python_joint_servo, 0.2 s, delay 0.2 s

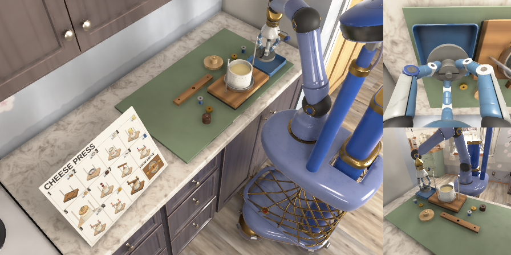R joints 0 21 -37 102 15 62 -101, 440 -214 104, 1 1 -100, 51 86 1, 33, tips 0 -21 146, 23 13 145, -23 14 146. Torso joints 507. Base. Camera -229 1039 1231, 43 -45 -78, -74 -68 -1
arm.servo_j([0.004, 0.362, -0.639, 1.778, 0.254, 1.083, -1.770])
arm.gripper.move(0.033)
arm.move_thumb(0.000, -0.021, 0.146)
arm.move_index(0.023, 0.013, 0.145)
arm.move_middle(-0.023, 0.014, 0.146)
torso.move(0.507)
base.move(0.000, 0.000, 0.000)

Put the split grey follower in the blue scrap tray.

arm.servo_j([0.017, 0.370, -0.637, 1.802, 0.258, 1.052, -1.788])
arm.gripper.move(0.018)
arm.move_thumb(0.000, -0.007, 0.140)
arm.move_index(0.005, 0.003, 0.137)
arm.move_middle(-0.006, 0.004, 0.137)
